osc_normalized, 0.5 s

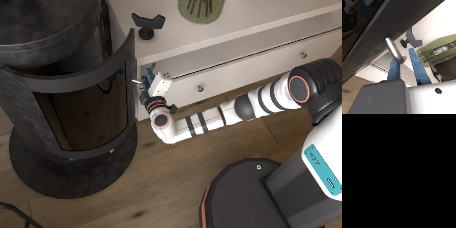R 330 -531 641, -10 -98 -15, -41 -9 91, 24. Camera 589 57 1530, -28 -42 -87, -91 40 10

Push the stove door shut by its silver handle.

[-0.005, 0.001, 0.002, 0.000, 0.000, 0.000, 1.00]
